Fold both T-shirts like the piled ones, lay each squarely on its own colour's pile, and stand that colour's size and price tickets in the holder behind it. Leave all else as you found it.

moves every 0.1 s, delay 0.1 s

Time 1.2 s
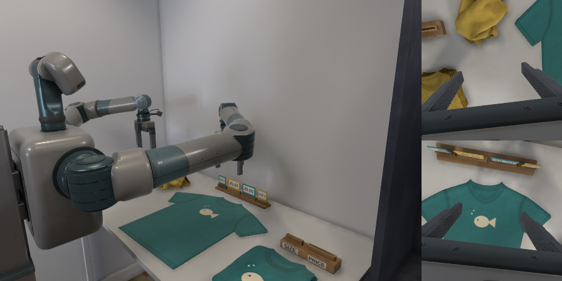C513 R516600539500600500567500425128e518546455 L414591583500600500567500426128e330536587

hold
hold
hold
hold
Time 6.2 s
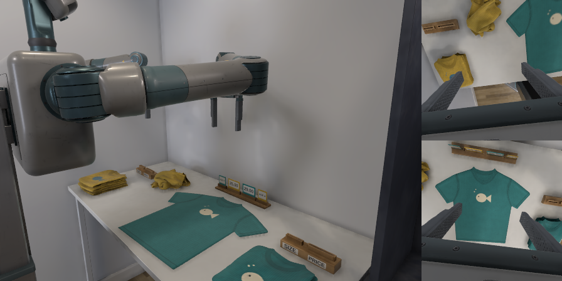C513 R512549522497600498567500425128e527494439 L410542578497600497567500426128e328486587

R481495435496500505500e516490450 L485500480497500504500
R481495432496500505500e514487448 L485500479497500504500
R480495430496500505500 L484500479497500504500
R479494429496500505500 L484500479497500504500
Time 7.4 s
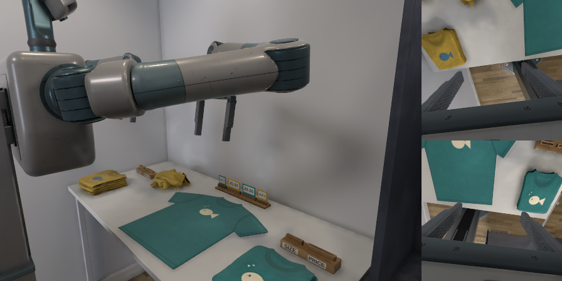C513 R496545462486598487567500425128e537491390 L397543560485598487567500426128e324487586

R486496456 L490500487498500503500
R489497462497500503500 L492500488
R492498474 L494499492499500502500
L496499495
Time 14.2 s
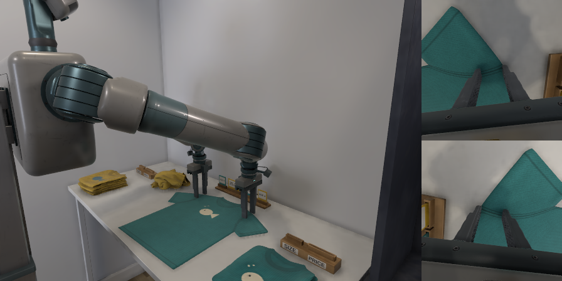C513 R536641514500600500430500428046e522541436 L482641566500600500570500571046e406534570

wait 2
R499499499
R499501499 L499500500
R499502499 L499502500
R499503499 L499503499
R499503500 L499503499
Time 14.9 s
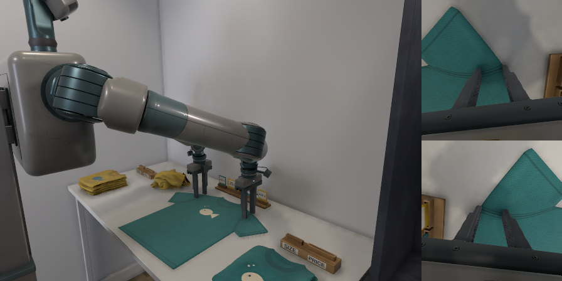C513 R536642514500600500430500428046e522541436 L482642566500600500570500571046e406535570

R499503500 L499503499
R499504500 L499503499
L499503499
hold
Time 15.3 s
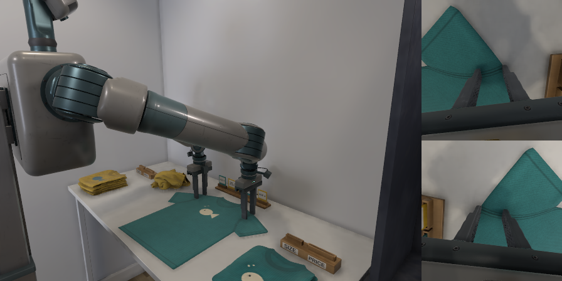C513 R536642514500600500430500428046e521542437 L482642566500600500570500571046e406535570

hold
R499502499500500500490 L499502499500500500490
R499502499500500500490 L499502499500500500490
L500502500500500500504
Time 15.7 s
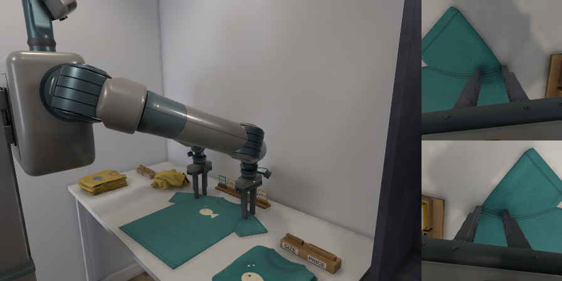C513 R536643514500600499430499428036e521542437 L482642566500600500570500571036e407536569

R499503499501500500504
R499502499501500500497 L499502499500500500490
L499502499500500499490
hold
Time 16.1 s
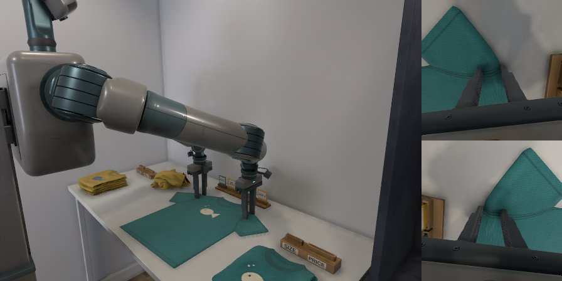C513 R536642514500600500430500429033e521542436 L482642566500600500570500571031e407536569

L499501499500500500504
R499503499500500500492 L499502499500500500497
hold
R499502499
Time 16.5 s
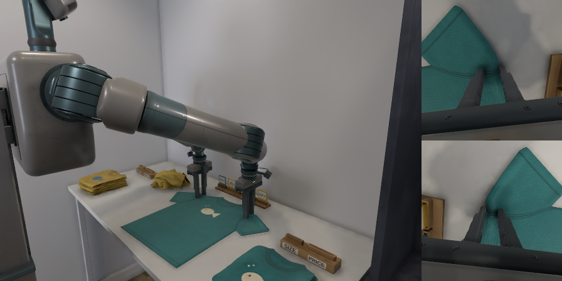C513 R536643514499600500430500429026e521542436 L482642566500600499570500571028e407536569

hold
R499502499500500499495 L499502500501500500492
hold
R499503499
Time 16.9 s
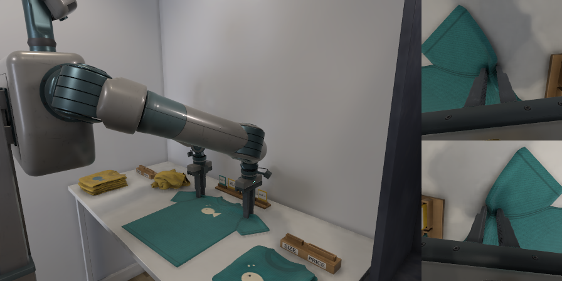C513 R536642514500600500430500429021e521542436 L482642566500600500570500572021e407536569

R499503499500500500500
R499502499500500500493 L499502500500500500495
hold
hold
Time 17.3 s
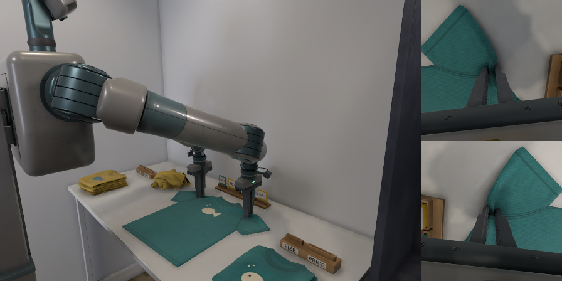C513 R536642514500600500430500429015e521542436 L482642566500600500570500572016e407536569

hold
R499503499500500500495 L499502499500500500494
hold
R499502499
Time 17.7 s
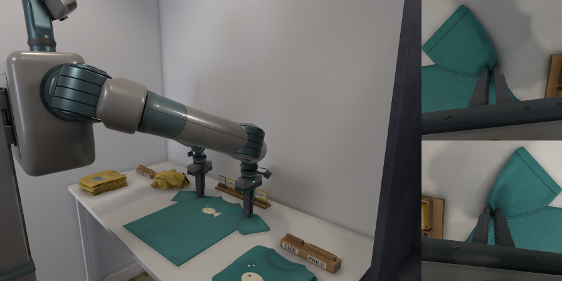C513 R536642514500600500430500429011e521542437 L482642566500600500570500572011e407536569

hold
R499502499500500500495 L499502500500500500495
hold
R499503499500500500503 L499502499500500499503
hold
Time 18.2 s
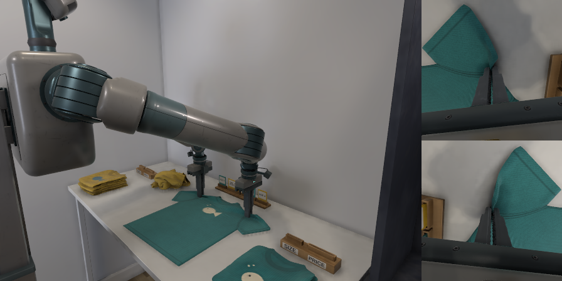C513 R536642514499600500430500429004e521542437 L483642566500600499570500572005e407536569

R499502499500500500495 L499502499501500500495
hold
hold
hold
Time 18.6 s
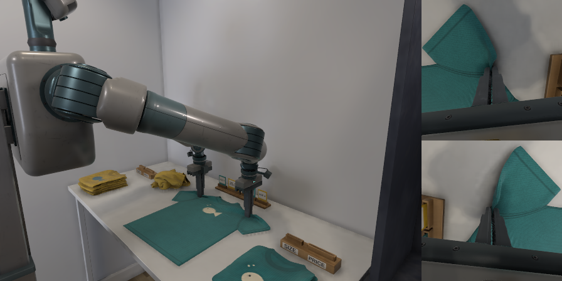C513 R536642514499600500430500429003e521542437 L483642566500600500570500572004e407536569

R499503498
hold
hold
R499502499
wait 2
R499497499 L499497500500501500500
R499492499 L499491500
R499484499 L499484500
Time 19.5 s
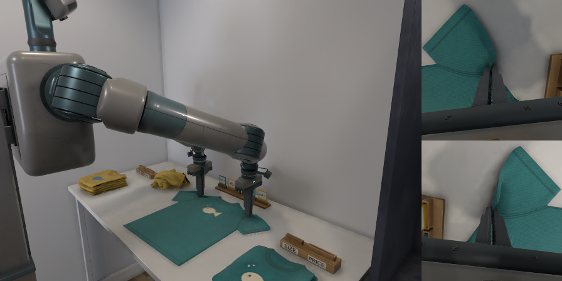C513 R536642514499600500430500429003e521542436 L483642566500600500570500572004e407535570

R499477499 L499477500
R498471499500501499500 L498472500
R498468499 L499468501500501500500
R498465499 L499465501
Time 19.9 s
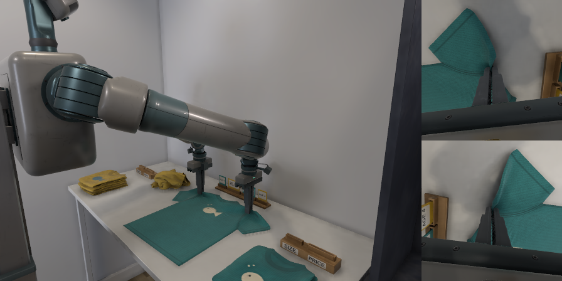C513 R536636514500600500430500429003e524537434 L483636567500600500570500571004e405530572

R499462500 L500462501
R499458500 L500458502500501500500
R499455500500501500500 L499455502
R498451500 L499452502500501500500
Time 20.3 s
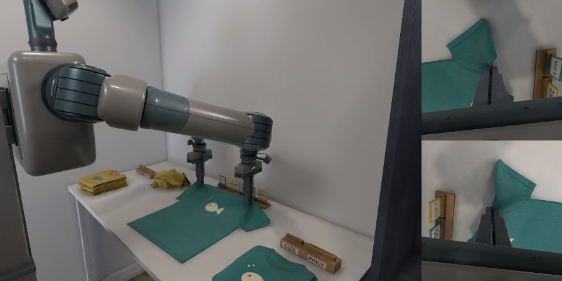C513 R536624514500600500429500429003e527531432 L483624567500600500571500570004e403523575

R498449500 L499449501
R498447500499501500500 L500447502499501500500
R499445501499501500500 L501445503500502500500
R500444502 L501444504
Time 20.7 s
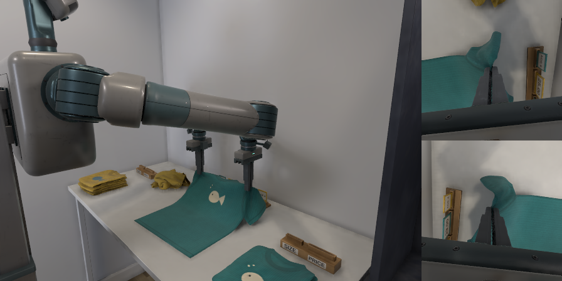C513 R535608515500600500429500430003e529522431 L483608568501600500572500570004e401514578

R501443503500501500500 L503443506
R502442504500501500500 L504442507500501500500
R502441504500502500500e500480506 L504441508e504468498
R502441505e499470510 L504441508500502501500
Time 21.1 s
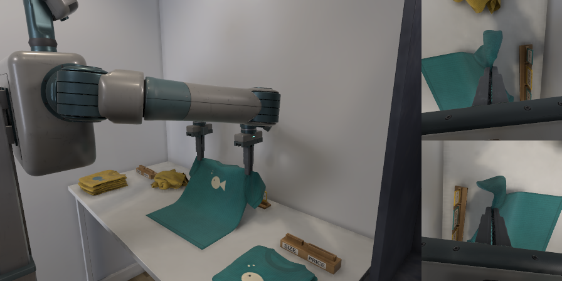C513 R536591516501600500428500431003e531513431 L484591570501600500573500569004e400504579

R502441505e499467510 L505441508
R503442505500501500500 L505442507
R502444504 L504444507500501500500
R502445505500501500500 L504444508
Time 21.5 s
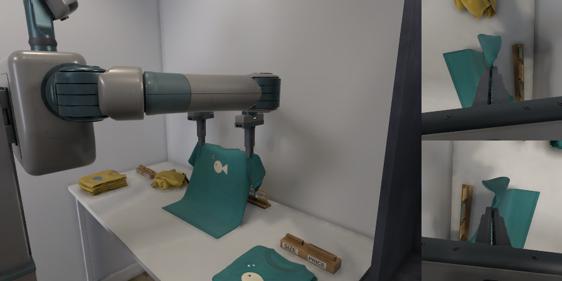C513 R537573518500600500427500432003e530503432 L486573573500600500574500568004e401495578

R502446505 L504446507500501500500
R503449505499501500500 L505449507
R504451506 L506452507
R507456507 L508456508501501500500
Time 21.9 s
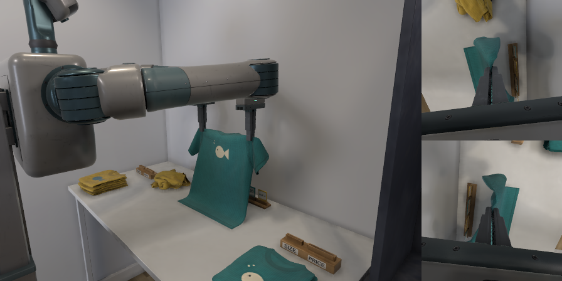C513 R538556520500600500426500433003e529494435 L487556575500600499574500567004e402487576

R509459508 L510459509
R510463508 L510464509
R510466508 L510466509
R509470507 L509470508
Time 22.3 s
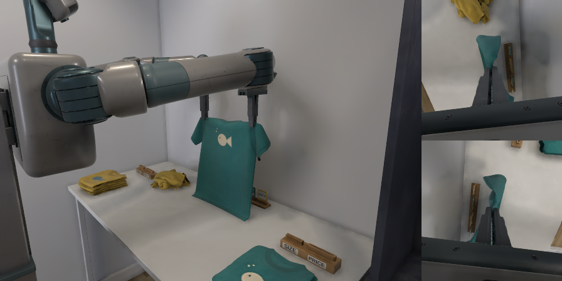C513 R541544523500600499426499433003e526488440 L491544579500600500575500566004e406482572

R508473506 L508473507
R507477506500501499500 L507477505
R505480504 L505481504
R503487503 L503487502
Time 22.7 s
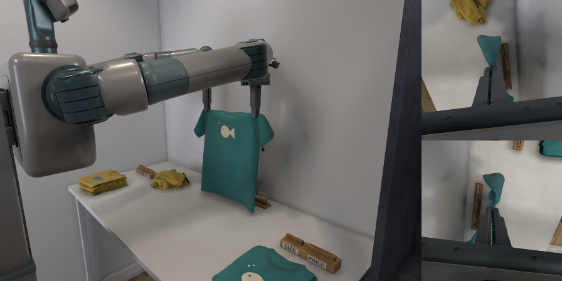C513 R544536525500600499426499433003e523484444 L494536581500600500575500567004e409478569

hold
hold
hold
hold
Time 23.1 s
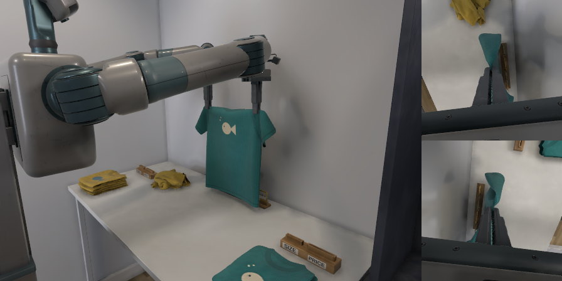C513 R545533526500600499425500433003e522483445 L494533582500600500575500566004e410477568

hold
hold
R498499498 L498499499
hold
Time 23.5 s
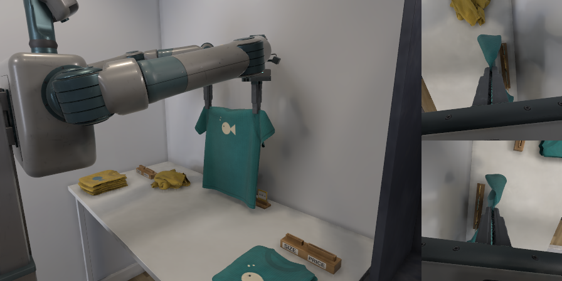C513 R545533526501600499425500433003e522483445 L494533582500600500575500566004e410477568

hold
L498499499
hold
R499499498
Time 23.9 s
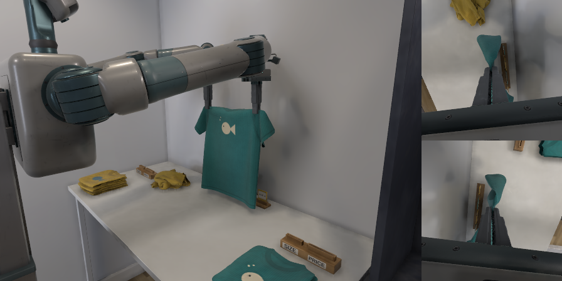C513 R544533526501600499425500433003e522483445 L494533582500600500575500566004e410477568

hold
hold
hold
hold
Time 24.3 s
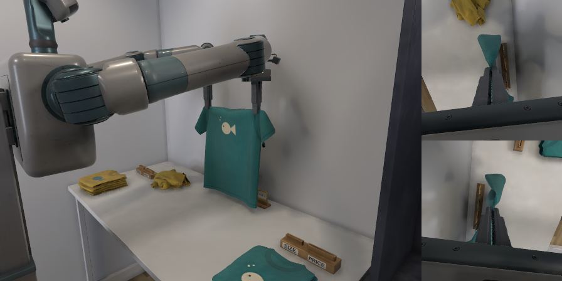C513 R545533526500600499425500433003e522483445 L494533582500600500575500566004e410477568

hold
hold
hold
hold
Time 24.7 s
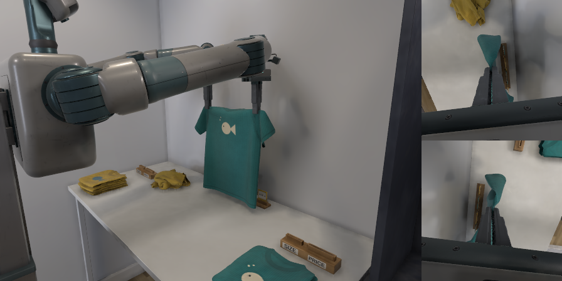C513 R545533526500600499425500433003e522483445 L494533582500600500575500566004e410477568

hold
hold
hold
R503501503501500500500 L503501503
R507504506 L507504506
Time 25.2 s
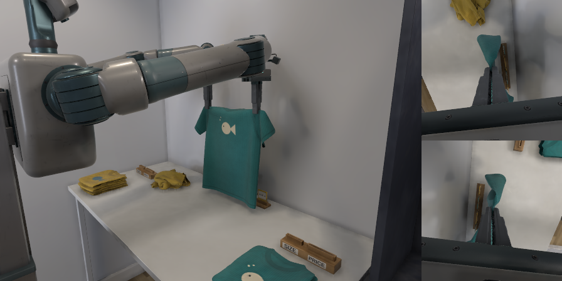C513 R545533526500600499425500433003e522483445 L494533582500600500575500566004e410478568

R511506509 L510507509
R510508508501499500500 L510509508500500500500
R502510502 L502511502
R493512494 L493512494e497506506
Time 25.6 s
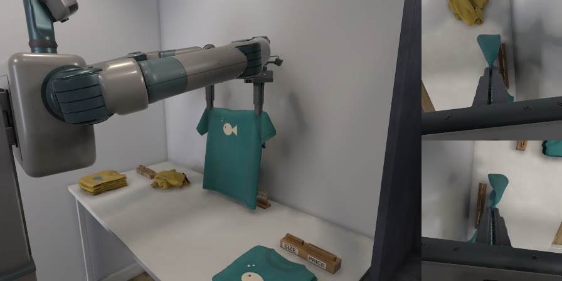C513 R548536529500600500426500433003e520484448 L497536585500600500575500567004e414480566

R486513487 L485513488e488505513
R482514484500500500500 L481513485e484505515
R481516484 L480516484e484506514
R481518484 L480517484
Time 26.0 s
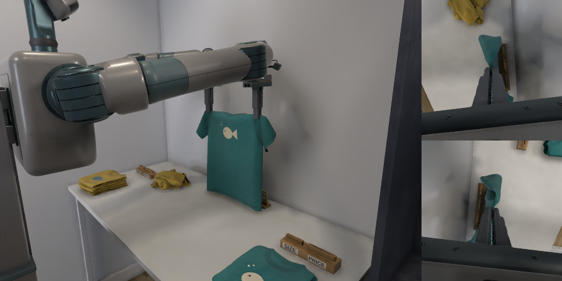C513 R544541525501600501426501433003e525487442 L493541581500600500575500567004e408480571

R481519484 L481519484
R480520483 L480520484
R479520482 L479521483
R479521482 L478521482
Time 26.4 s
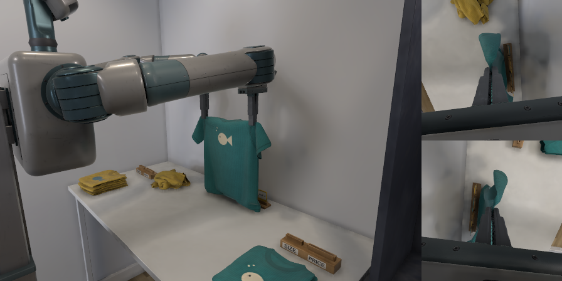C513 R539546521501600500426501433003e529490435 L489546577500600500575500567004e402482575

R478522482500500500500 L478522482500500500500
R479523482501500499500 L479523482500500499500
R479524483 L479524483501500499500
R479525482501500499500 L479525482
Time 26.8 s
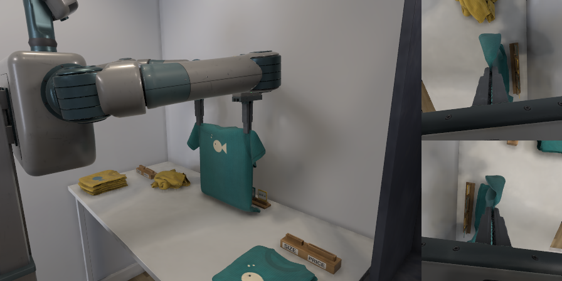C513 R533554515501600501426502433003e531494428 L482554571501600501575499567004e396485579

R478526482501500499500 L478525482501500499500
R478526481 L478526481501500499500
R477526481501500499500 L477526482501500499500
R478527481 L477527481501500499500
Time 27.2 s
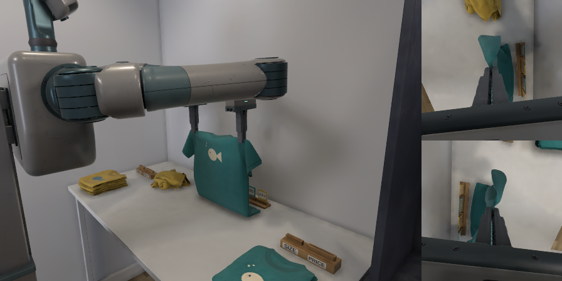C513 R526562510503600502426503433003e534499422 L476562565502600502574497567004e391489582

R477527481501500499500 L477527482501500499500
R477528480501500499500 L477528481501500498500
R477528481501500499500 L477528481
R477528480501500499500 L476528481501500498500
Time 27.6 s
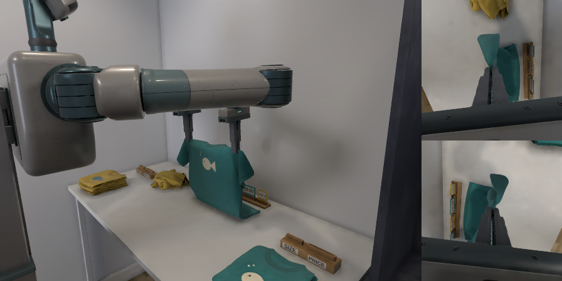C513 R520571504504600504426505433003e535504417 L470571560504600503574495567004e386493584

R477528480501500499500 L476528480e490511505
R476528480502500499500 L476528481501500499500e492511504
R476528480502500498500 L476527480501500498500
R477528480502500498500 L476528480502500498500
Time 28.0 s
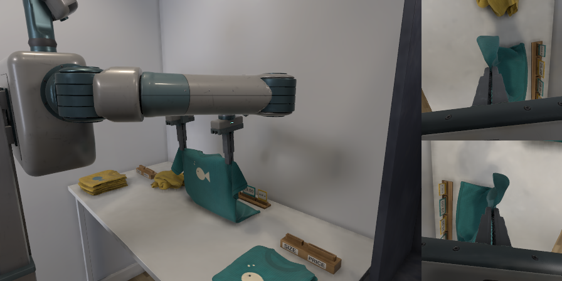C513 R513580497505600505426507433003e536509412 L463580554505600505574493567004e383497586

R477528481502500498500 L477528480502500498500
R477528480502500498500 L477528481502500498500
R477527481502500497500 L477528481502500497500
R477527481502500497500 L477528481502500497500
